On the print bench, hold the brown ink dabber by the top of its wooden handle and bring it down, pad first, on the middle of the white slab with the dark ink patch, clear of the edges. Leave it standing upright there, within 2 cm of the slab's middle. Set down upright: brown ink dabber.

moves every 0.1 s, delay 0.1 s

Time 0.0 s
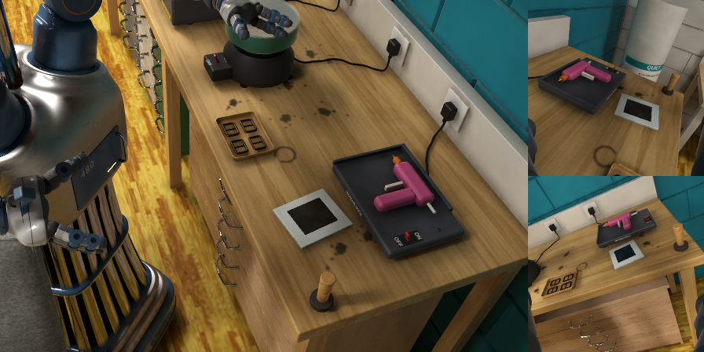C548 R444690399592515537528542414115t500428616i515570617m485570617e372613406 L517698539568508427432471433114t500572616i515429617m485429617e454621580

hold
R508501501499501502500t500505500i500494500m500494500
R521504503497502505500t500511500i500488500m500488500
R536507505496503509500t500511500
R546510506494505512500t500510499i500490499m500490499
R551512507493506513500t500510499i500490499m500490499
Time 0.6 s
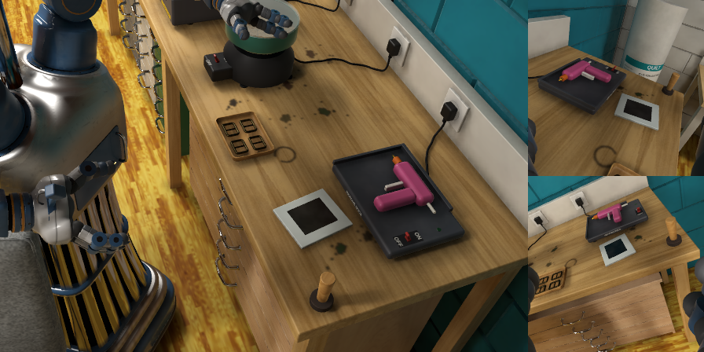C548 R458693400590528532519540410097t500439616i515559618m485559618e376612407 L517698539568508427432471433114t500572616i515429617m485429617e454621580

R552513507493506513500t500511500i500490500m500490500
R552514507493506513500t500503500i500497500m500497500
R552515506493506514500t500511500i500491500m500491500
R552515506493506514500t500503500i500497500m500497500
R551516506493506513500t500507500i500494500m500494500
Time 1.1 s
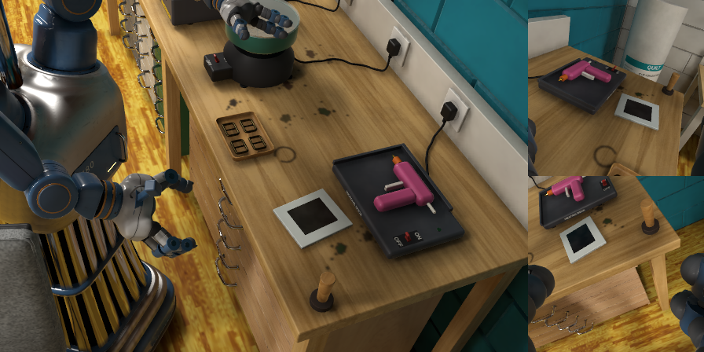C548 R487701403582554518500531405075t500451616i515549617m485549617e391615405 L517698539568508427432471433114t500572616i515429617m485429617e454621580

R543514506494505511500t500515498i500488499m500488499
R532510504496504508500t500499500i500501500m500501500
R524507502497503507500
R522507502497503506500i500506500m500506500e520509501
R522508501497503506500e530500520
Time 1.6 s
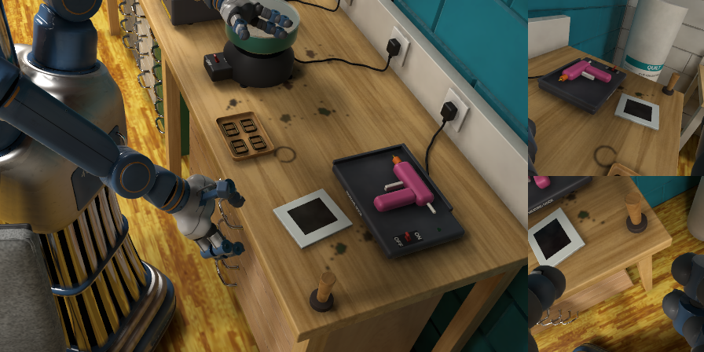C548 R504707405573567508489524404073t500452616i515547618m485547618e405621404 L517698539568508427432471433114t500572616i515429617m485429617e454621580

R526510503497503506500e541494539
R529510504496503507500e546497548
R530510504496503508500e544503549
R534514503495504509500e549514554
R542519503494506511500e556529564
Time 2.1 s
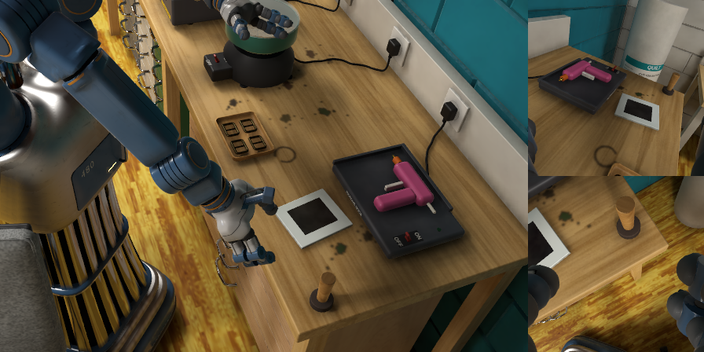C548 R521714406563578500481515403076t500450616i515549617m485549617e431623428 L517698539568508427432471433114t500572616i515429617m485429617e454621580

R545521505493506512500
R542521505494505512500
R532520502495505509500
R521518500496504506500
R511512499498502504500
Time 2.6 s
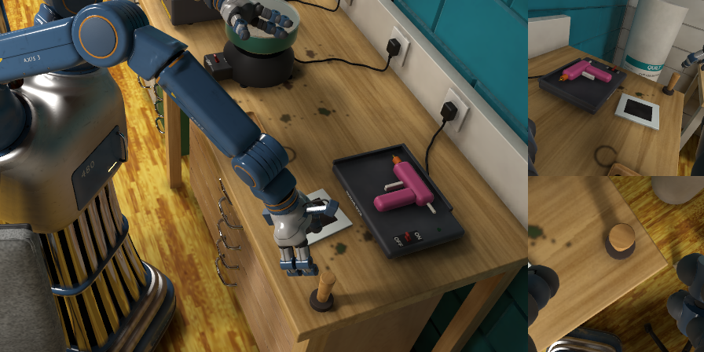C548 R540725407546588487471501404076t500450616i515549617m485549617e453647449 L517698539568508427432471433114t500572616i515429617m485429617e454621580

R504505500
R500501500
L499499500
Ri500499500m500499500
R503505499t500505500i500494500m500494500
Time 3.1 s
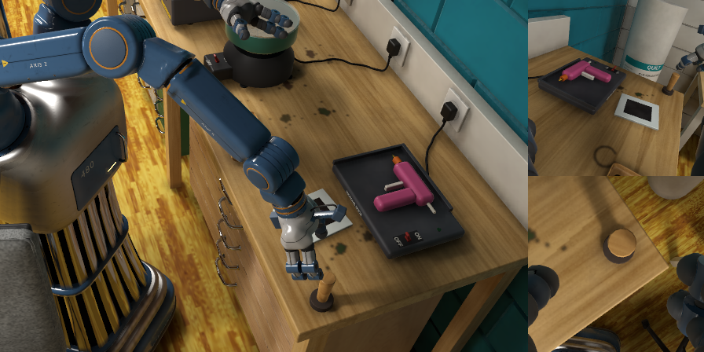C548 R541726407545588486471500404076t500450616i515549617m485549617e454650449 L517698539568508427432471433114t500572616i515429617m485429617e454621580

R507515497t500511500i500488500m500488500
R510522495t500511500i500488500m500488500
R513525494500501499500t500502500i500498500m500498500
R513524495t500509498i500492499m500492499
R511521496t500504500i500497500m500497500
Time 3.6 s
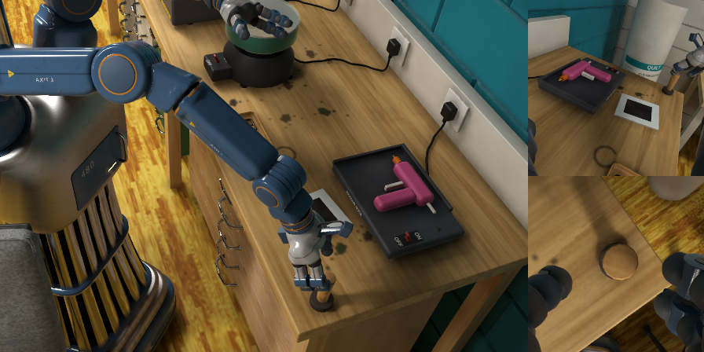C548 R547737404545588486470500405058t500459616i515539617m485539617e458663445 L517698539568508427432471433114t500572616i515429617m485429617e454621580

R508516497t500509498i500493499m500493499
R505512498t500501500i500499500m500499500
R503506500
R501502500
hold
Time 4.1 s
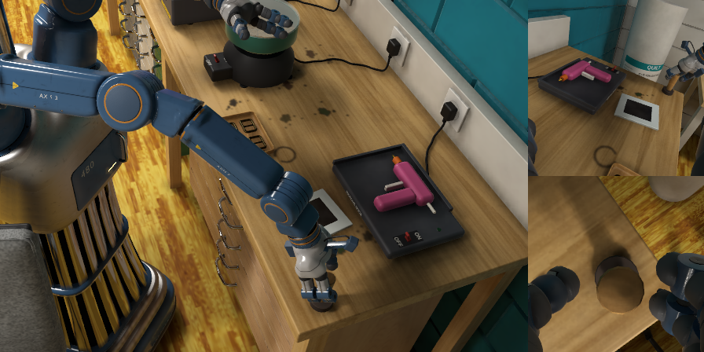C548 R550743403545588486470500405049t500464615i515535617m485535617e458672442 L517698539568508427432471433114t500572616i515429617m485429617e454621580

hold
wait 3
R499498500
hold
hold
hold
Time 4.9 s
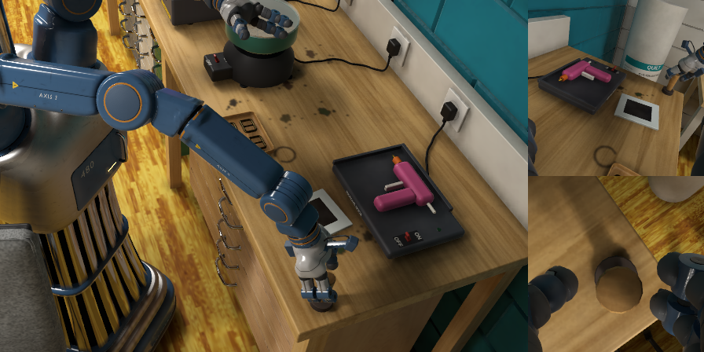C548 R550742403545588486470500405050t500463616i515536617m485536617e458671442 L517698539568508427432471433114t500572616i515429617m485429617e454621580

Rt500503500i500497500m500497500
Rt500508500i500492500m500492500
Rt500511500i500489500m500489500
Rt500511500i500489500m500489500
Rt500512500i500488500m500488500
Rt500506500i500495500m500495500
Rt500503499i500497499m500497499
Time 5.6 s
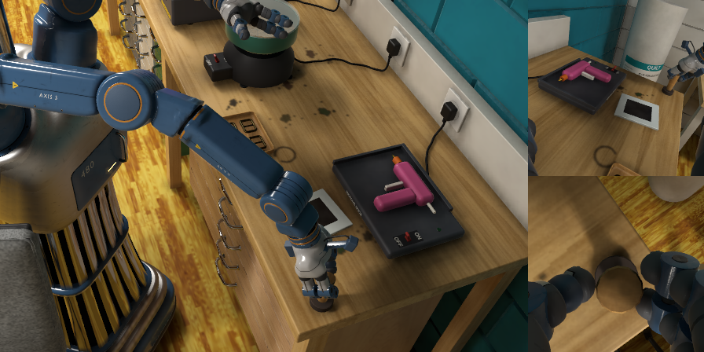C548 R550743403545588486470500405023t500477616i515523618m485523618e458671442 L517698539568508427432471433114t500572616i515429617m485429617e454621580

Rt500506497i500495498m500495498
Rt500509496i500492497m500492497
Rt500508496i500493497m500493497
R500498501m501493497
R500490504i499495498
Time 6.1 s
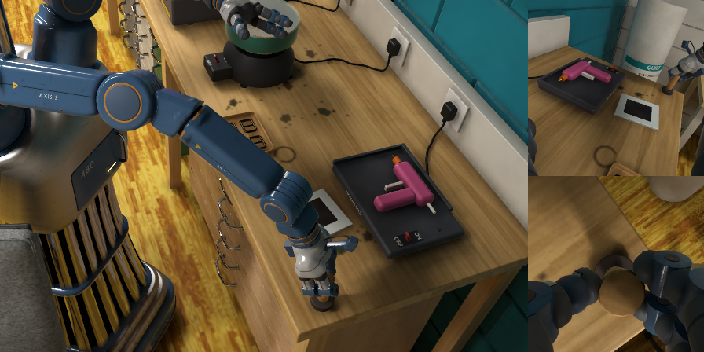C548 R550742403545588486470500405018t500480614i516520616m484521617e458671442 L517698539568508427432471433114t500572616i515429617m485429617e454621580

R499482510500499500500
R498477524500497500500i498495498m502493497
R498476536500494500500
R498481544500493500500
R497488546500493500500
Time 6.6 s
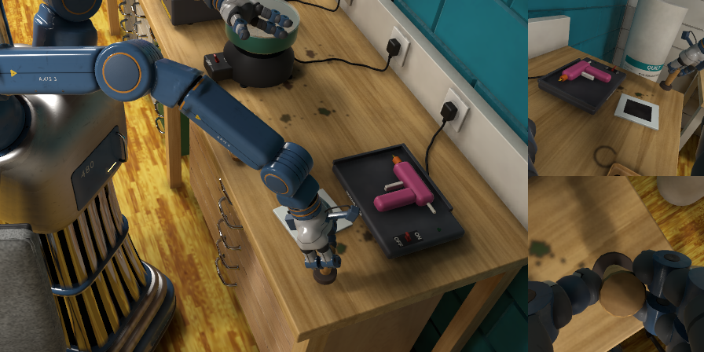C548 R550732418546588489477500403018t500480614i516520616m484521617e457658452 L517698539568508427432471433114t500572616i515429617m485429617e454621580

R497494547500492501500
R497497547500492501500
R497501548500492500500e496494527
R497504547500492500500t500506498i497495498m503492497
R497507542500493500500
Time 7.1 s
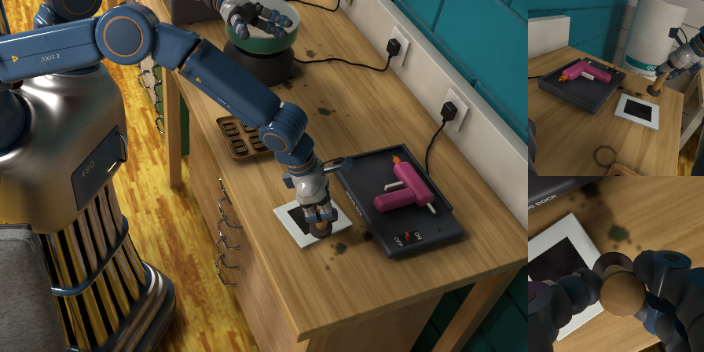C548 R549731444547588496492500400018t500480614i516520616m484521617e455653466 L517698539568508427432471433114t500572616i515429617m485429617e454621580

R498509535500495500500
R499509526500496500500
R499507518501496500500
R499504509
hold
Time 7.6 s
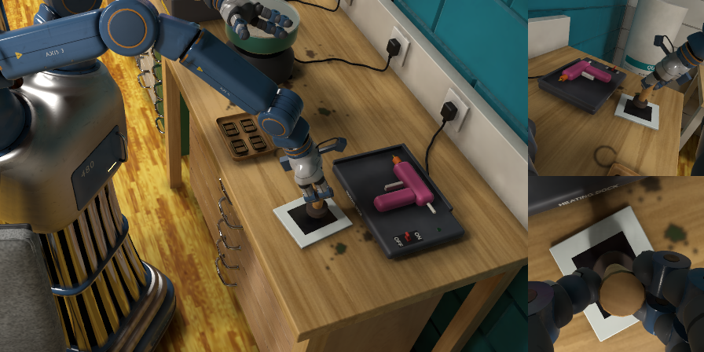C548 R549735456547588500500501400018t500480615i516520616m484521617e455654471 L517698539568508427432471433114t500572616i515429617m485429617e454621580

Rm504493496
hold
R500501500499500501500
R501505500497500504500
R502509501495501507500
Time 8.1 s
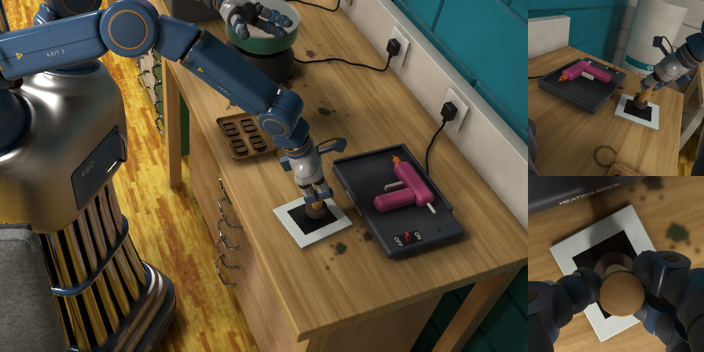C548 R549737456545589499500499400018t500480615i516520616m484521617e456657471 L517698539568508427432471433114t500572616i515429617m485429617e454621580

R502510501496501506500
R500509501498500504500
R499506500
R500503500i496496498m505492496
R500502500
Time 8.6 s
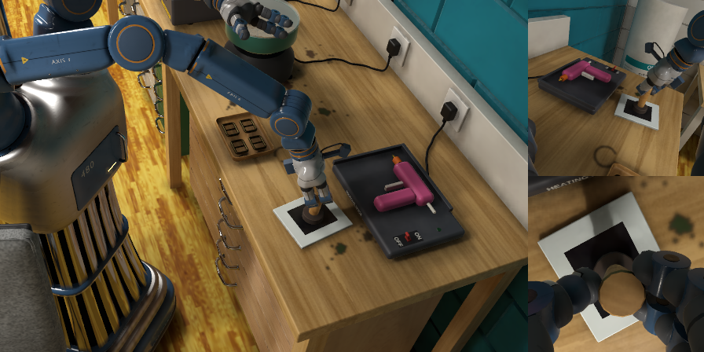C548 R550741457538592495499495400018t500480615i516520616m484521617e457664472 L517698539568508427432471433114t500572616i515429617m485429617e454621580

hold
hold
Rt500505497i498496498m503492496
R500499500t500503499i498498500m502496499
Rt500499500i499500500m501500500
R500498500i500501500m500501500
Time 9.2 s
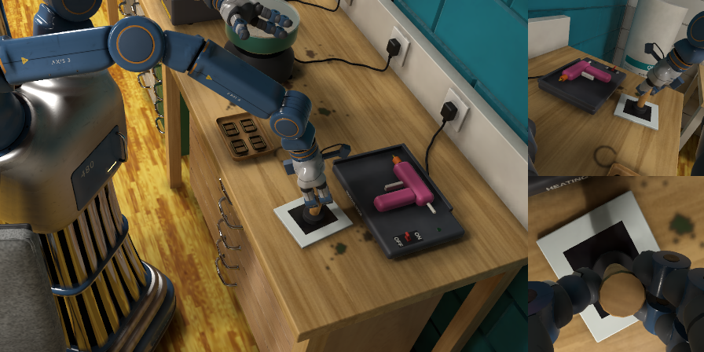C548 R550741457538592495499495400019t500480615i516520617m484521617e457664472 L517698539568508427432471433114t500572616i515429617m485429617e454621580

Rt500498500i500502500m500502500
Rt500498500i500503500m500502500
R499498500t500497500i500504500m501504500
R499494500t500490500i499510500m501510500
R498488501t500485500i499515500m501515500
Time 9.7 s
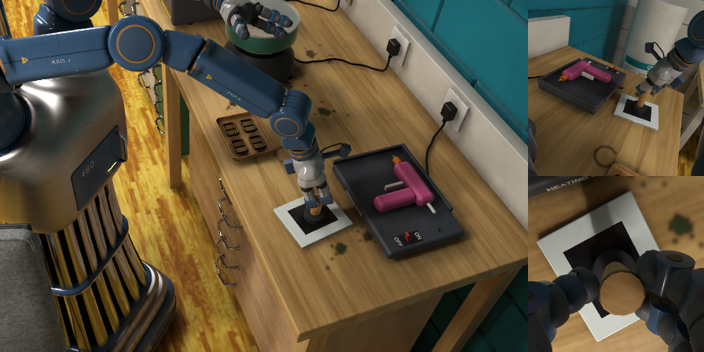C548 R550740456538592495499495400025t500476615i516523617m484524617e457663472 L517698539568508427432471433114t500572616i515429617m485429617e454621580

R496480501t500480500i499519500m501518500
R493472501t500481500i500518500m500517500
R489466501m500512500
R485462502499500500500t500492500i500508500
R483462502
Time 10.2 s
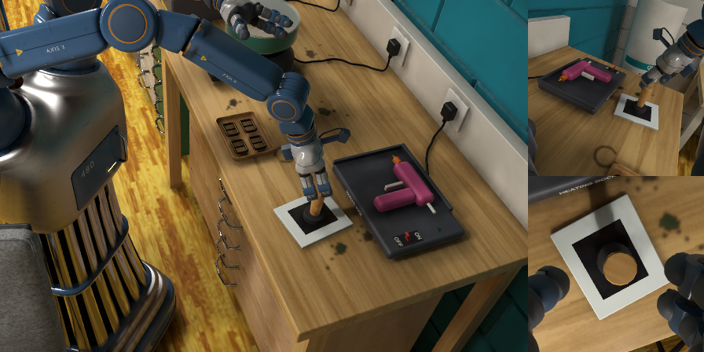C548 R547728457539592495499495400064t500456616i515542617m485543618e454653474 L517698539568508427432471433114t500572616i515429617m485429617e454621580

R483465502
R486472501
R490480500
R495489500
hold
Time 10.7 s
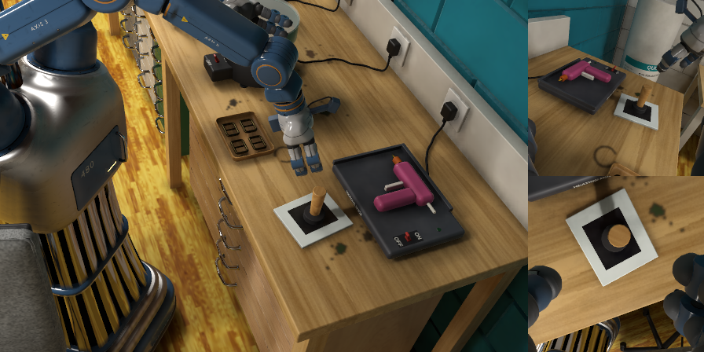C548 R539711458539592495499494400071t500452616i515546617m485546617e446637477 L517698539568508427432471433114t500572616i515429617m485429617e454621580

hold
hold
hold
hold
hold
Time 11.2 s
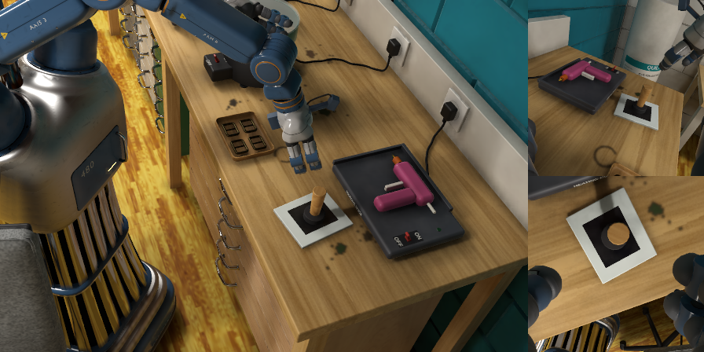C548 R539711458539592494499494400071t500452616i515546617m485546617e446638477 L517698539568508427432471433114t500572616i515429617m485429617e454621580

hold
hold
hold
hold
hold
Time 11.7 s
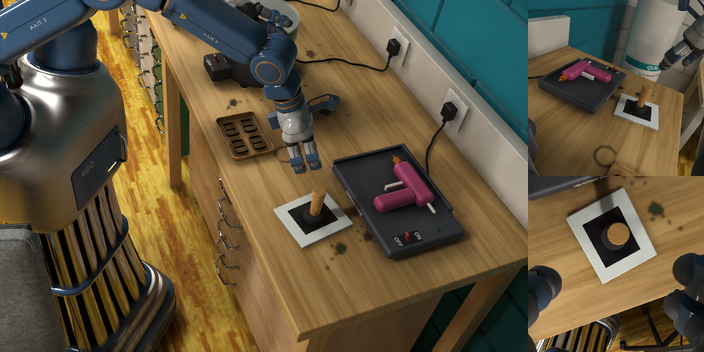C548 R539711458539592494499494400071t500452616i515546617m485546617e446638477 L517698539568508427432471433114t500572616i515429617m485429617e454621580

done
